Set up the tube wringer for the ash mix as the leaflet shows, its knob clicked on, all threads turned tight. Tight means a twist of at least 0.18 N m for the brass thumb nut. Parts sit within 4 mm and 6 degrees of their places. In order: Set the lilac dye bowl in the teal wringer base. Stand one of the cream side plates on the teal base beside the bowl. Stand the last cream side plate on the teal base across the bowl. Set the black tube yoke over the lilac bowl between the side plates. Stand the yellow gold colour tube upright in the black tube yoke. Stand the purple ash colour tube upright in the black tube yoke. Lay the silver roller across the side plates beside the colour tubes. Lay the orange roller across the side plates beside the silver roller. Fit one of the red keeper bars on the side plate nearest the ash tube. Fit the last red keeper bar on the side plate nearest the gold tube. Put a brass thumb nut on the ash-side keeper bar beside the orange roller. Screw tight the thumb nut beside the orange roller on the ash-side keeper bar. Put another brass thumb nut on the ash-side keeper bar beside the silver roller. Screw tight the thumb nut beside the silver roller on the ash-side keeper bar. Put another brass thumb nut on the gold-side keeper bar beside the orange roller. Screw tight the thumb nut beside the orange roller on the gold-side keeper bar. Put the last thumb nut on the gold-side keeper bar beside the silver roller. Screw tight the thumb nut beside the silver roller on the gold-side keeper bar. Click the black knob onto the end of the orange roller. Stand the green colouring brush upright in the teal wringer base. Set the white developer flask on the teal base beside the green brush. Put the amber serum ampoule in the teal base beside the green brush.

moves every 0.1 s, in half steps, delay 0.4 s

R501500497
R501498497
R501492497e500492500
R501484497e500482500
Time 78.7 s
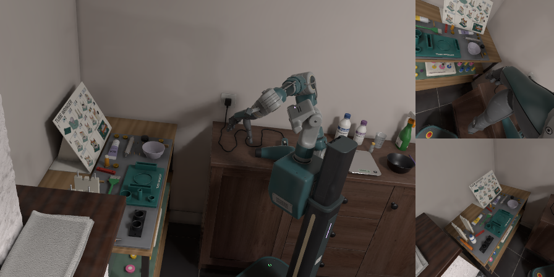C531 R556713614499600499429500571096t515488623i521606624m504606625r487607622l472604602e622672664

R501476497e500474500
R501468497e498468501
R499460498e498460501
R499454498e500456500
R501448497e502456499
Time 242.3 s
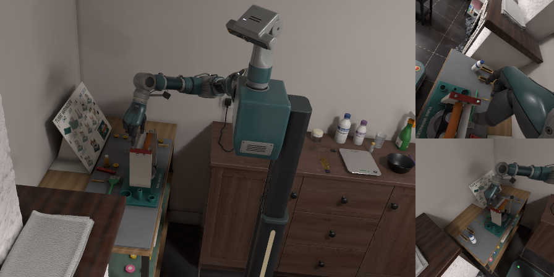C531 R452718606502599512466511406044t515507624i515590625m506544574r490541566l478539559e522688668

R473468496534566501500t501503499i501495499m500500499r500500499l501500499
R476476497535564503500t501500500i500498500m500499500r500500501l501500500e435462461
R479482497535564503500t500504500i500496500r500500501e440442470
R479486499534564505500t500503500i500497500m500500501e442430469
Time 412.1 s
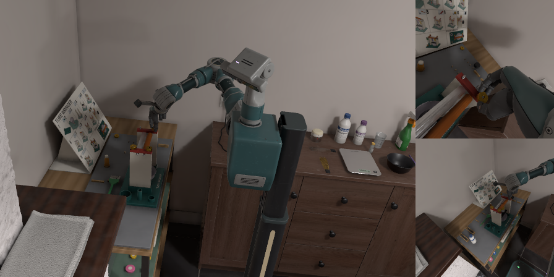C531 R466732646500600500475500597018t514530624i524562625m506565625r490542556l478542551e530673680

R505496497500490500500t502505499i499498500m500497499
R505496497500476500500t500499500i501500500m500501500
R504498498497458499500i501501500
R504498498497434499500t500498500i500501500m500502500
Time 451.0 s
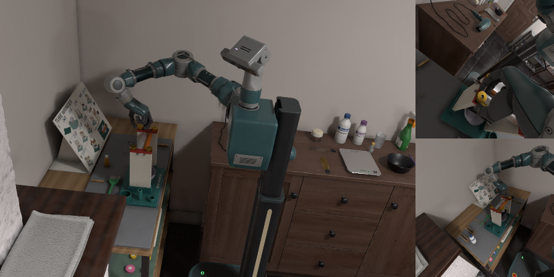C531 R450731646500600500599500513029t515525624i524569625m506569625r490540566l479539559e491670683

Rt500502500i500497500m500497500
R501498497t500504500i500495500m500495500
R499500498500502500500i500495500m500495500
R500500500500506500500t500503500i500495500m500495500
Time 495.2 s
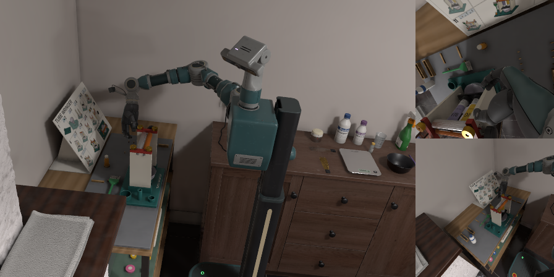C531 R437746654539534414459590516049t515514624i524579625m506579626r490540566l479539559e511687702

R469554399542454535500
R474554404538456535500
R481550413531460531500
R485544427525464528500e462498434
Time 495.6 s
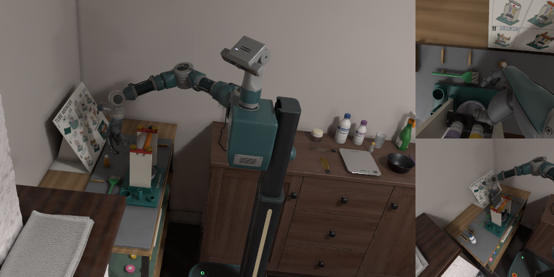C531 R428758634554565446433571520049t515515624i524579625m506579626r490540566l479539559e495686688

R490536440521472523500
R492526453515478517500
R495518469510486511500
hold
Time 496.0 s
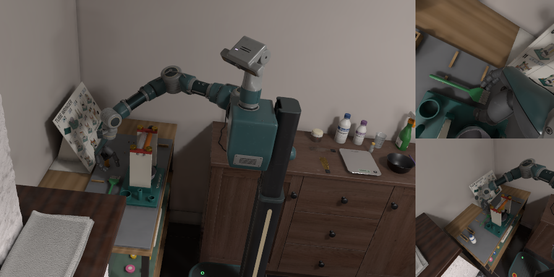C531 R422770617547587482414549511049t515515624i524579625m506579626r490540566l479539559e482685672

hold
hold
hold
hold
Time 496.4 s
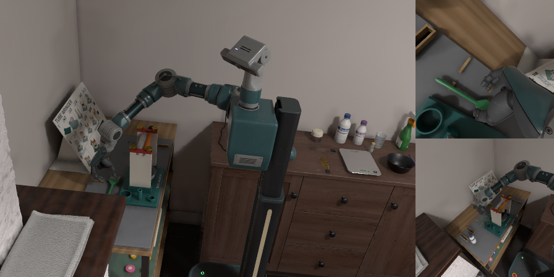C531 R419776609539592498408539503049t515515624i524579625m506579626r490540566l479539559e477685662

R504500498
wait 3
R502498499t500506500i500494500m500494499
Rt500511500i500489500m500488500
Rt500512500i500488500m500488500
Rt500510500i500489500m500489500
Rt500508500i500495500m500494500
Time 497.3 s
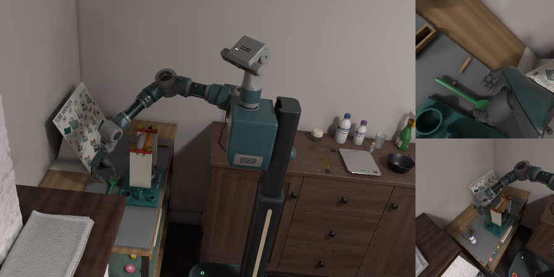C531 R420776609539592497408539503049t515515624i524579625m506579626r490540566l479539559e477685662

Rt500502500i500496500m500496500
Rt500503500
Rt500504499i499496499m500496499
Rt500501500i500499500m500500499
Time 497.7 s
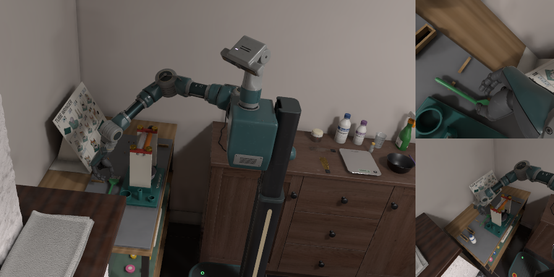C531 R420776609539592497408539503024t515527624i524566626m506566626r490540566l479539559e477685663

Rt499500500m500501500
hold
hold
hold
hold
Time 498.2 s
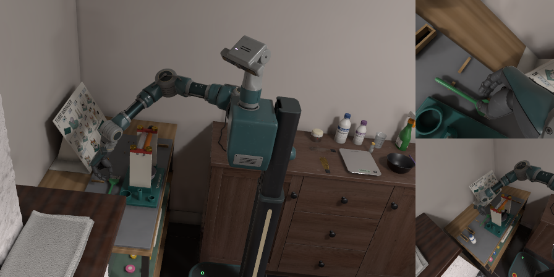C531 R420776609539592497408539503014t515532624i524561625m506561625r490540566l479539559e477685663

R506508499
R513522500501500502500
R518536500
R518540500
R518538500
R517534498
R513522498
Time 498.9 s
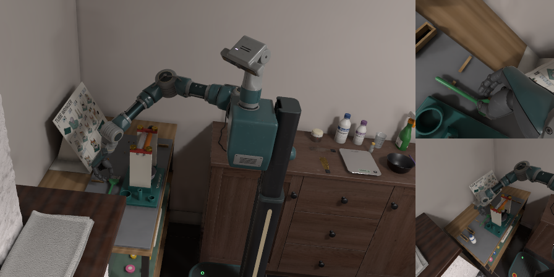C531 R421778609539592497408539503015t515532624i524562626m506562625r490540566l479539559e477686663

hold
R504500498
hold
hold
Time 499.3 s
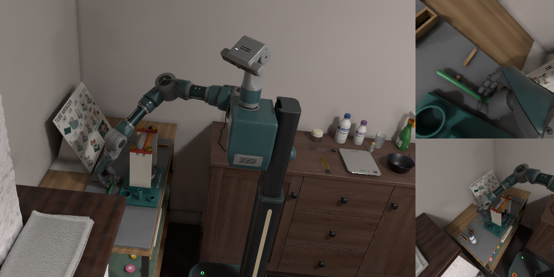C531 R424786610538592498408538503015t515532624i524562626m506562625r490540566l479539559e478691663

Rt500504500i500494500m500495500
hold
Rt500504500i500494500m500495500
Rt500504500i500494500m500495500
Rt500499500i500499500m500494500
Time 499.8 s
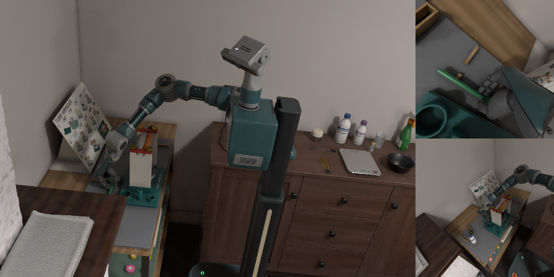C531 R425787610538592498408538503015t515532624i524561626m506562625r490540566l479539559e478691663

Rt501504499i499497499m500498499
Rt501510497i498496498m499498498r500500498l500500498
Rt502516495i498494497m499497497r500500497
R501490497t502514495l501500497
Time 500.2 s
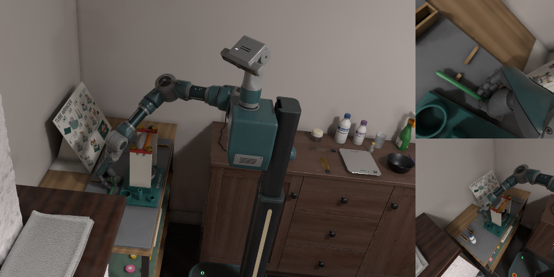C531 R424787610538592498408538503006t515534625i525555627m507556626r490540566l479539559e478691663

R503476496i499492497m500494497r500500497e497482499
R503462496r500500497l501501497
R504456498t501512496
R502464499r500500497l500500498
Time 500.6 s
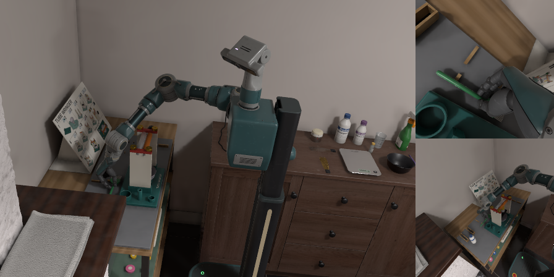C531 R425787610538592498408538503004t515536624i523555626m506556625r490540564l479539558e478691663

R502482499l500500498
hold
Rt502513496r500501498l500501498
hold
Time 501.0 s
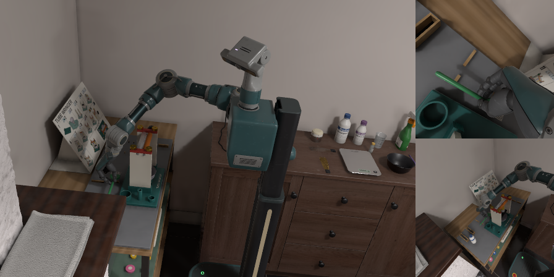C531 R425780609538592498408538503004t514536624i524554626m507556625r490540560l479540554e478687664

R502508499
R502526499r499501499l500501499
R504538498
R503540496
R502528499r500501499
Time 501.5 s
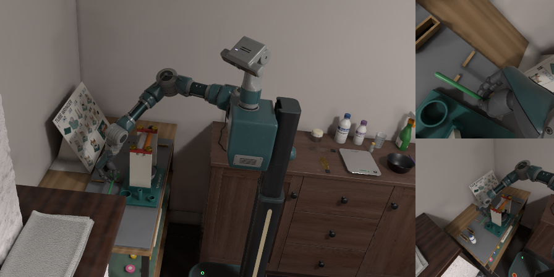C531 R425779609538592498408538503004t514536624i524554626m507556625r490541558l479540552e478686665

R502512499
hold
hold
Rt501507498i499496499m500497499
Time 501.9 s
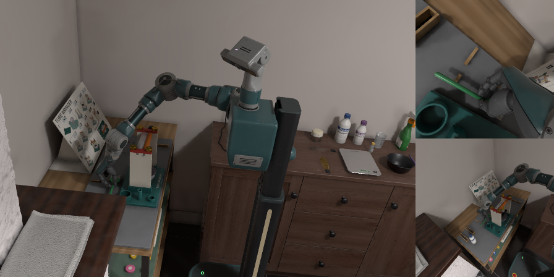C531 R425786609539592498408539503004t514536624i524554626m507556625r490542557l478541551e478690663

Rt501500500i500499500m500499500
Rt500499500i500501500m500501500
Rt500499500i500502500m500502500
Rt500499500i500503500m500503500
Rt500498500i500503500m500503500
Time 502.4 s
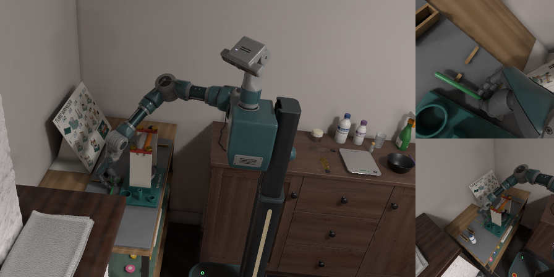C531 R425787609538592498408538503004t514536624i524555626m507556625r490542556l478541551e478691663

Rt500497500i500503500m500503500
Rt500499500i500504500m500503500r500500503l500500503
Ri499503500r500499504l500499503
Rr500498507l501498506
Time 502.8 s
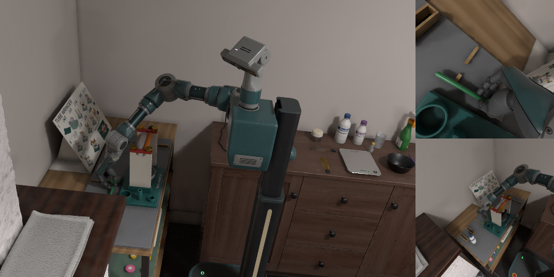C531 R425787609538592498408538503008t514534624i525557626m507558625r490542556l478541551e478691663

R504502498r500500504l500499504
R504506498r500500503
R505506497r500500502l500500502
R504502498r500500502
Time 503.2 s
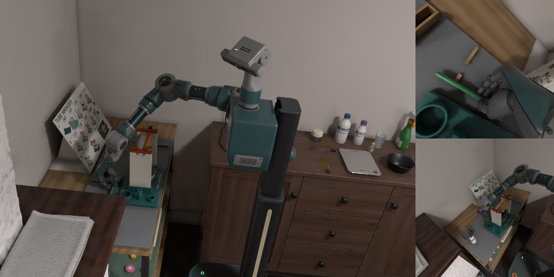C531 R425787609538592498408538503014t514532624i524561626m507561625r490542559l478541553e478691663

Ri500501500r500500502
Rr500499501l501500501
Rr500499501
Rt501505500i500495500m499494500
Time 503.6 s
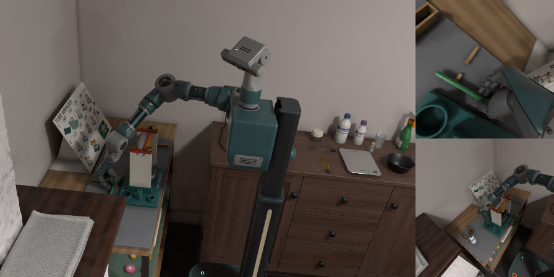C531 R425788609538592497408538503014t514532624i523561626m507562626r490541564l478540557e478691663

hold
Rt500505500i500495500m500494500
Rt500500499i500494500m500500499
Rt500504498i500498499m500497498
Rt501510497i499497498m500495497r500500499l500500499
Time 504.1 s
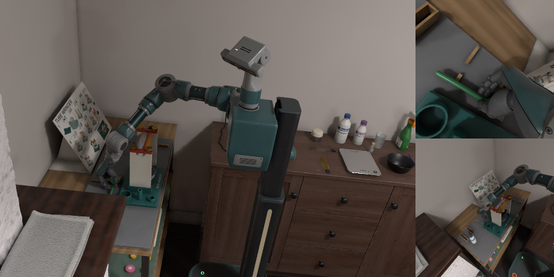C531 R425788609538592498408538503010t515534625i523559626m506559626r490540566l479540559e478692663

Rt502514496i499497498m500494498r500500497l500500497
Rt502511497m499496498
R501490497r500500497l501500498
R501474497r500500497l501501498e497484499
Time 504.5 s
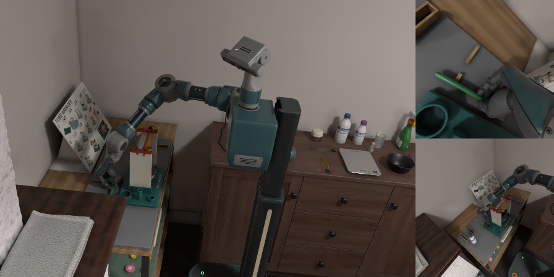C531 R425788609538592498408538503007t515534624i524555626m506557625r490540566l479540559e478692663

R502460499i499495498l501501498e501472506
R502454499t501509497m500496499r500500497l500500498
R502464499l500500498
R500480500r500501497l500500498
